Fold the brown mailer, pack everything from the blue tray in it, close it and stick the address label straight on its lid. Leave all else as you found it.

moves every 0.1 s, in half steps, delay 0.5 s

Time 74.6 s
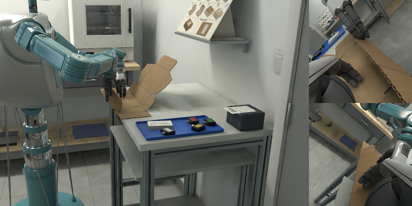C518 R444616644499600502494498600080t515499625i521595626m506592625e429562552 L453625688502600499466502594073t513499624i520411625m503412625e387591747

R494522513508532497500m505489502 Lt504490501i500505500m501501500
R500540516492528499500m506487503 Lt504489501m501502500
R503546520475524506500
R501544518459520512500 Lt504490500
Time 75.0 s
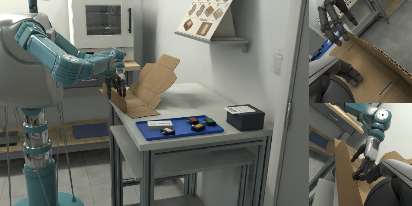C518 R450610645506598520524479595096t515492624i521602625m499614623e423561545 L453625688502600500466501594073t511498624i521410626m503411625e387591747

R498536514454514517500 Lt504491500i500504500m500501500
R500530512456508518500e553504579
R501526508464504517500 Lt504493501i500503500
R505522505474500514500 Lt504495501m501500500
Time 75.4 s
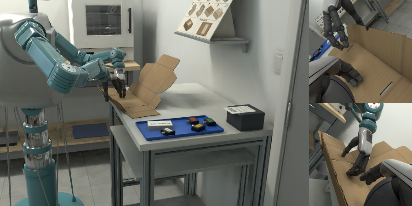C518 R449615648512597519545478586096t515492624i521602625m503604625e419570545 L453625688502600500467501594072t511498624i521410625m504411625e388591747

R502518502485500510500 Li500502501m501500501
Lt504496501
R499522496495500505500 Lt505497501
Rm500503501 Li501501500
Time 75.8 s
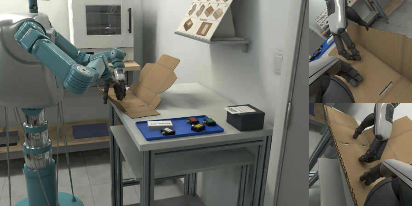C518 R448623650499599485554513583096t515491624i521602625m504602625e431574564 L453625688502600500467501594072t511498624i521410625m503411625e388591747

R499520494
R501508494495504507500t500502501i501501499m501504501 L494528503t505496501i501502500
R503496494495510509500m501504501 L494532503
R510490503495524509500m500504501 Li500501500
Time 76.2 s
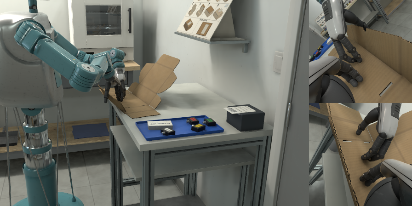C518 R449623651497598482553517583094t515491624i521601626m504600625e432574567 L453625688502600499467501594072t511498624i520410626m504411625e388591747

R521492517497538506500i500501500 Lt504496500
R528494526497540505500m499499500 L493532505
R532496526497534505500m500497499
R538498525496522503500t501501500 Lt504497501
